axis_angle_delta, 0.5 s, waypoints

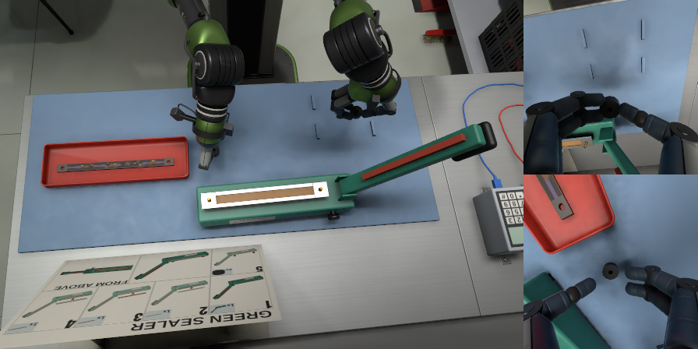R 523 -130 904, 0 0 -100, -94 33 0, 35, tips 0 -27 130, 12 26 131, -12 25 131. L 514 176 1007, -1 -1 -100, 23 97 -1, 16, tips 0 18 129, 12 -16 130, -12 -15 130. Base. Camera 877 -109 1756, -31 9 -95, 10 99 6

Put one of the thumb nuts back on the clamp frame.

right position: 0.0 0.0 -3.1; rotation: 0.31 -0.91 0.27 0.1; gripper: 3.6; thumb: 0.0 0.0 0.0; index: 0.0 0.0 0.0; middle: 0.0 0.0 0.1
left position: 0.0 0.0 0.0; gripper: 0.1; thumb: 0.0 -0.7 -0.3; index: 0.0 0.7 -0.3; middle: 0.0 0.5 -0.2
base: 0.0 0.0 0.0
